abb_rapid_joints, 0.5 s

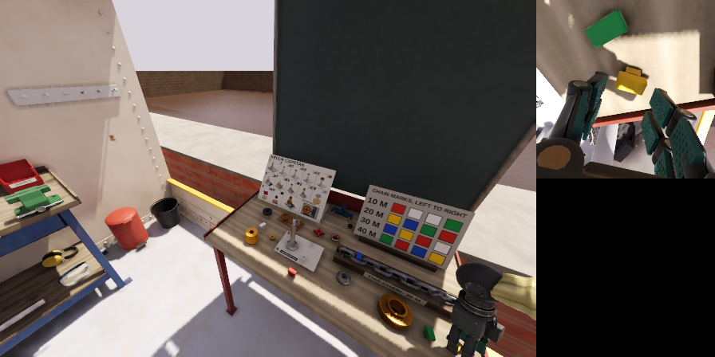R joints 141 72 14 128 -92 -79 10, 457 -475 873, -24 -19 -95, 60 -80 1, 52. Torso joints 674. Base. Camera 137 21 1545, 83 21 -52, 25 -97 0
MoveAbsJ [141.3,72.3,13.9,128.0,-92.3,-78.6,9.5], vmax, fine, tool0;
g_MoveTo 51.9;
Set_torso [673.8];
Set_base [0.0,0.0,0.0];

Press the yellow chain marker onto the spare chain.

MoveAbsJ [139.8,72.3,14.0,127.8,-93.2,-77.4,9.8], vmax, fine, tool0;
